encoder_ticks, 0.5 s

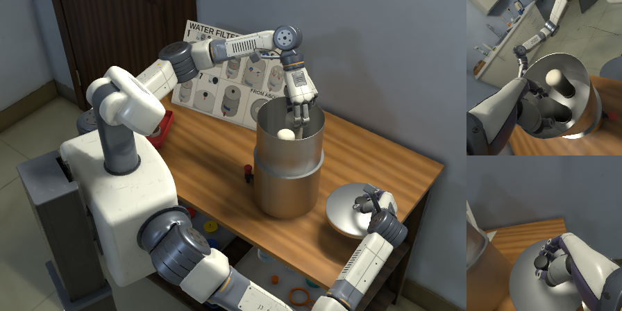R joints 39 38 -27 86 81 -57 26, 637 -165 134, -9 76 -64, 99 12 0, 26, tips 14 26 124, 23 68 125, 5 66 125, -10 43 56, -22 41 51. L joints 91 29 -72 71 116 -88 -57, 584 92 279, 0 0 -100, 21 98 0, 43, tips 16 -17 124, 24 -75 125, 6 -75 125, -10 -41 58, -22 -41 52. Torso joints 627. Camera -209 -939 1370, 36 63 -69, 86 -51 -2
2491,2477,1735,3031,2972,1394,2343,26,14,26,124,23,68,125,5,66,125,-10,43,56,-22,41,51,3080,2382,1234,2854,3369,1042,1400,43,16,-17,124,24,-75,125,6,-75,125,-10,-41,58,-22,-41,52,627

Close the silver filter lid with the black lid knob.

2492,2478,1736,3031,2973,1393,2343,12,18,48,117,22,54,121,6,59,123,-10,42,56,-22,42,50,3133,2501,1147,3113,3134,1284,2039,56,16,-11,125,24,-82,126,6,-82,125,-10,-40,62,-21,-40,56,627
